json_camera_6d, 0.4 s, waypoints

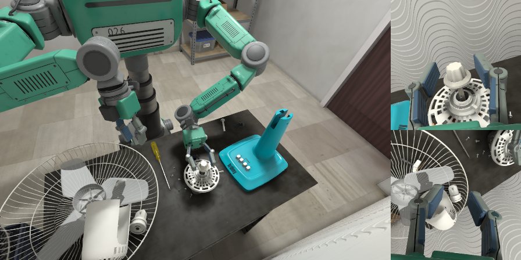R -166 22 512, 12 78 62, 91 16 -38, 36. L 25 108 585, 27 73 -63, -96 17 -22, 51. Base. Camera 649, 6 -66 -75
{"right": {"position": [-0.166, 0.022, 0.512], "rotation": [0.393, -0.611, 0.687, 0.911, 0.159, -0.381], "gripper": 0.036}, "left": {"position": [0.025, 0.108, 0.585], "rotation": [0.059, -0.662, -0.747, -0.960, 0.167, -0.223], "gripper": 0.051}, "base": [0.000, 0.000, 0.000]}

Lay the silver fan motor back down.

{"right": {"position": [-0.166, 0.021, 0.512], "rotation": [0.394, -0.611, 0.687, 0.911, 0.160, -0.380], "gripper": 0.036}, "left": {"position": [0.025, 0.108, 0.586], "rotation": [0.058, -0.660, -0.749, -0.960, 0.168, -0.222], "gripper": 0.003}, "base": [0.000, 0.000, 0.000]}
